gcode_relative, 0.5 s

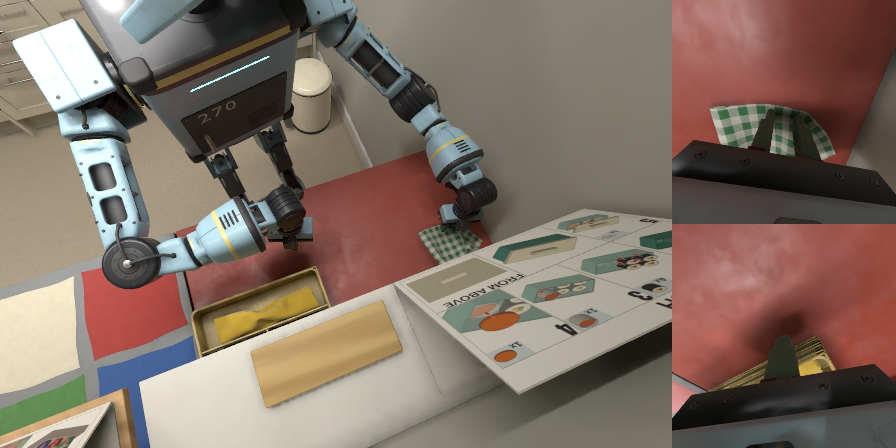R 403 -48 88, 12 -7 -99, 52 85 1, 0. L 587 391 15, 7 -3 -100, 44 90 0, 25. Base. Camera 650 -111 964, -26 21 -94, 54 84 4

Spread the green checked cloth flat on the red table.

T2 G91 G1 X-34.0 Y19.2 Z-0.9 A0.4 B0.4 C-8.9 S25.2
